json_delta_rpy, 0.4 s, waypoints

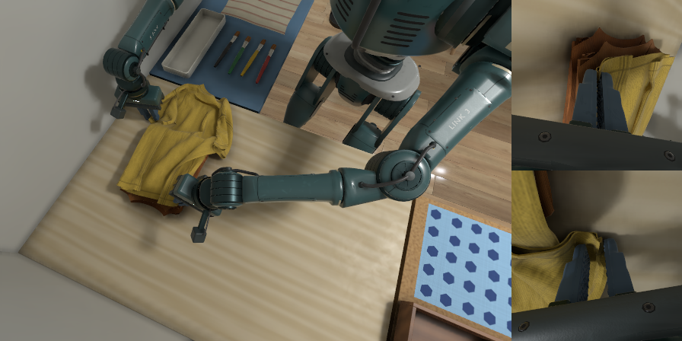R 509 -386 15, 2 -3 -100, 60 -80 3, 17. L 624 -102 65, 34 -55 -77, 26 -73 63, 3. Base. Camera 631 146 684, -29 -25 -93, -68 74 1

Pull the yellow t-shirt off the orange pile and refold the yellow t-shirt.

{"right": {"position": {"x": 0.0, "y": -1.0, "z": -2.9}, "rotation": {"roll": -0.5, "pitch": 0.0, "yaw": -0.5}, "grip": 0.13}, "left": {"position": {"x": 0.1, "y": -0.3, "z": -0.2}, "rotation": {"roll": -0.1, "pitch": 0.0, "yaw": 0.0}, "grip": 0.00}, "base": {"forward": -0.1, "left": -0.1, "turn_left": 0.0}}
